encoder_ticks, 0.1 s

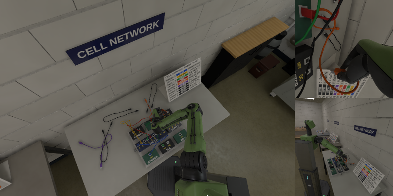R joints -39 65 119 -105 44, 190 -558 1002, -65 -62 -44, 74 -64 -19, 1, tips 16 34 125, 16 56 126, 7 45 62, -11 43 56. Torso joints 836. Base. Camera 308 -147 2116, 1 -42 -91, -100 -7 2
1601,2792,3403,850,2554,1,16,34,125,16,56,126,7,45,62,-11,43,56,836,0,0,2048

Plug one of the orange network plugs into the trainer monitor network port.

1570,2794,3398,878,2686,0,16,47,121,18,43,122,6,45,63,-11,43,56,836,0,0,2048
